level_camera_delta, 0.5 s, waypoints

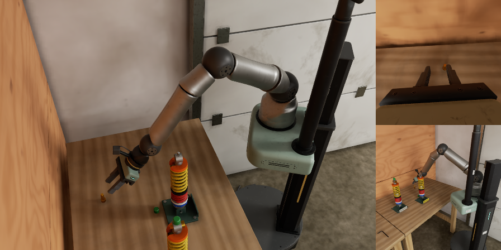R -276 1062 853, -68 70 -22, -32 0 95, 40. Base. Camera 1168, 0 67 74, 100 0 0

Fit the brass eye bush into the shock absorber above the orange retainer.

R467543514496504511500 B500500500
